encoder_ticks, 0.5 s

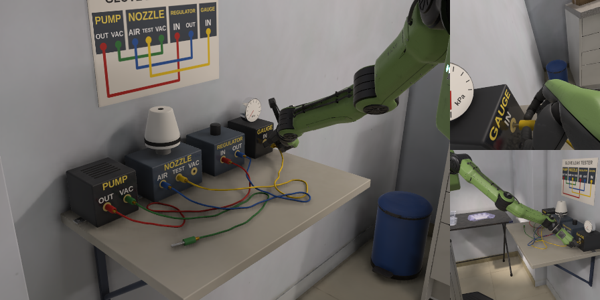R joints 4 51 38 -37 156, 328 -789 38, 62 -46 -64, -70 -69 -18, 2, tips 15 35 106, 18 58 109, 7 45 63, -10 43 55. Torso joints 858. Base. Camera 374 576 570, 6 -93 -37, -100 -6 -1
2094,2629,2484,1627,3820,2,15,35,106,18,58,109,7,45,63,-10,43,55,858,0,0,2048

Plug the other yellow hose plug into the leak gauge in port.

2198,2617,2378,1641,3777,0,20,56,92,23,37,93,7,45,63,-10,42,56,858,0,0,2048
